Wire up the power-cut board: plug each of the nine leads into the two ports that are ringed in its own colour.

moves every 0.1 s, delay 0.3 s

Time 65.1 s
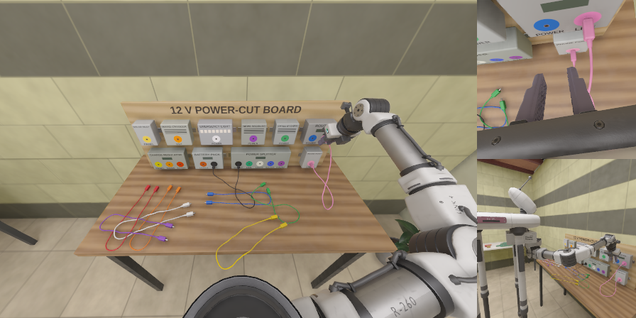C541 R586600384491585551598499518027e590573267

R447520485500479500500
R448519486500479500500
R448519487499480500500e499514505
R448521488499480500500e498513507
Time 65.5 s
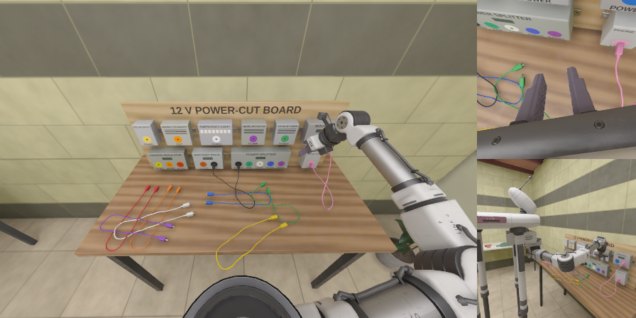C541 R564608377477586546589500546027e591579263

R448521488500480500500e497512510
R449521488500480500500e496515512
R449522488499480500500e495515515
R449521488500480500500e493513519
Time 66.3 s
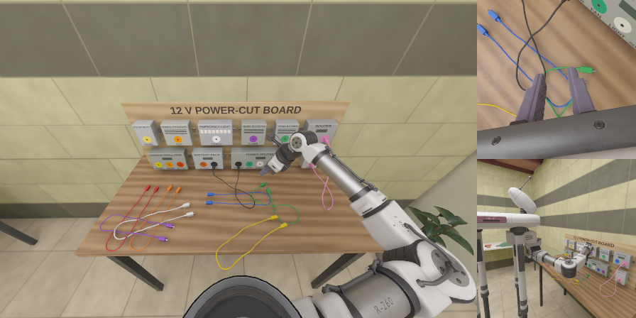C541 R521625366456586525549500587027e588591272

R449520488500480499500e485511528
R448521487500480500500e483510529
R448521487500482500500e482509529
R450520487500485500500e481509528
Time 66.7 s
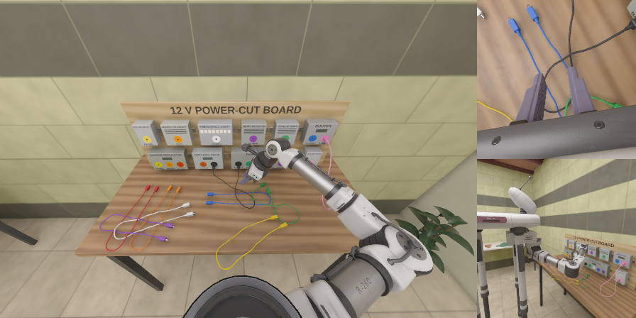C541 R500634361451586511522500598027e582596283

R457516489500491500500e483508523
R466513491500495500500e487505517
R477508494e491504511
R486505496
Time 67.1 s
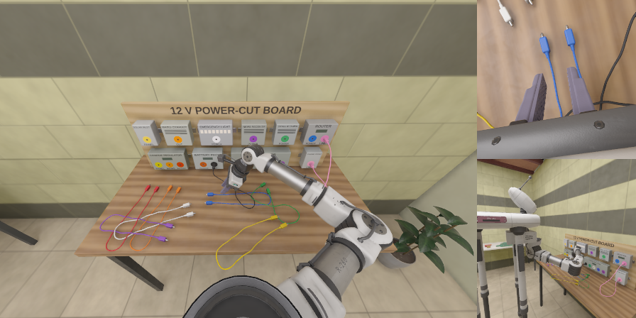C541 R480642356450586500501500600027e575600294

R494502498
hold
R500500500
hold
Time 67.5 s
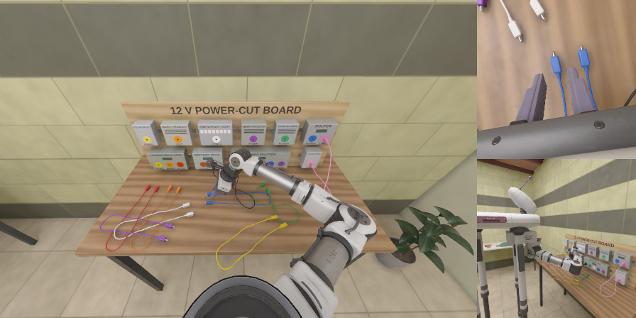C541 R473645354450587500499500600027e572601297

R499501500
R496507500500499500500
R491514499
R488521499
R488526499500499500500
R492526499e494510503
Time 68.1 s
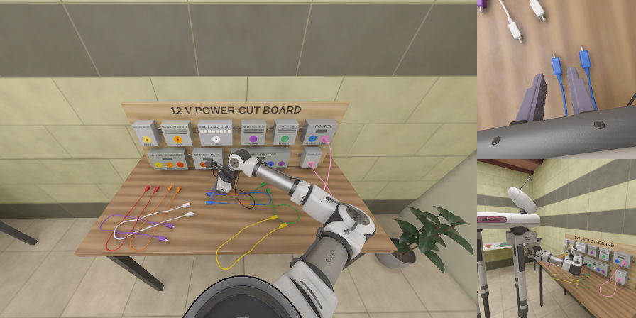C541 R472647354450586499498500600027e571603298

R496523499
R500516499
R500511500
hold
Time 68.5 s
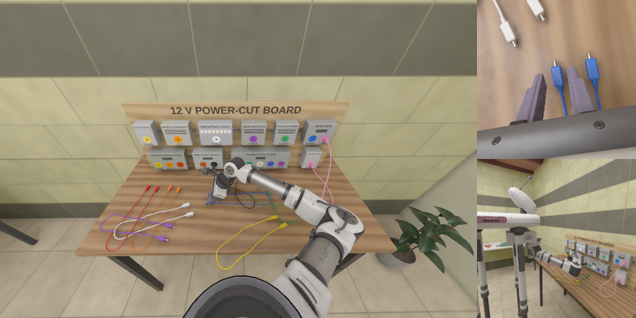C541 R467656353450586499497500600027e569607299

hold
R500500500500500499500
R500500500500500499473
hold
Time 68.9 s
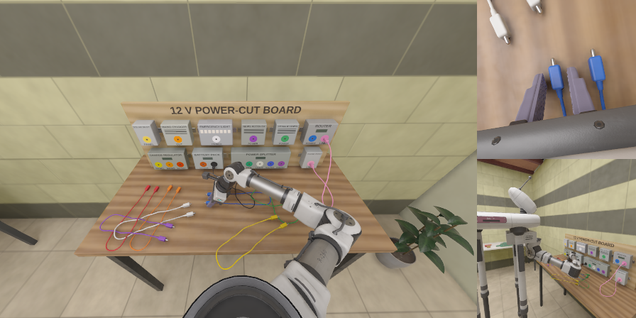C541 R467660353449586499497500600027e569609299

hold
hold
hold
hold
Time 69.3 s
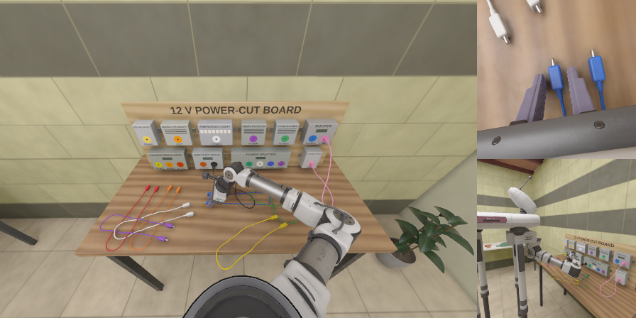C541 R467660353450587499497500600015e568609299

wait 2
R500491500
R501481500
R505467501500503501500
R510459503499507501500e509479497
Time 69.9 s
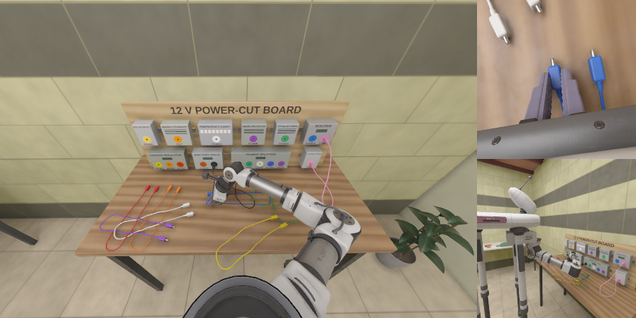C541 R467659353450587499497500600013e569608299

R517456505500512500500e513477492
R521459507500516500500e515478488
R524464508500518501500e516482484
R526469509500518501500e516481483
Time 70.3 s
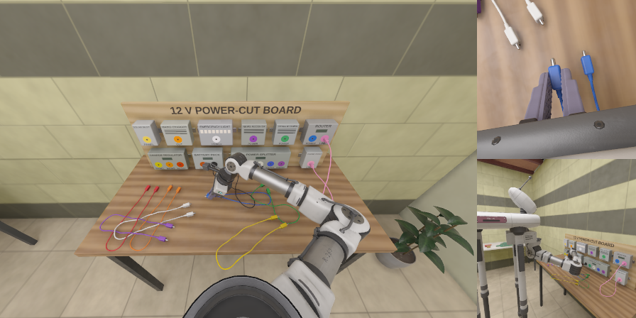C541 R471644354450587504507500600013e572601298

R528473509500519501500
R530475509500519501500
R533478510500519501500
R535483510500519500500
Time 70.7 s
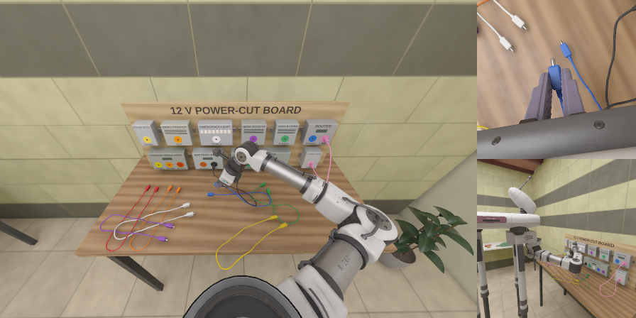C541 R482630358452586517533500594013e579593291

R537489510500519500500e512490478
R538494510500518500500e511493478
R538499511500519500500e510496479
R538504512500519500500e507499483
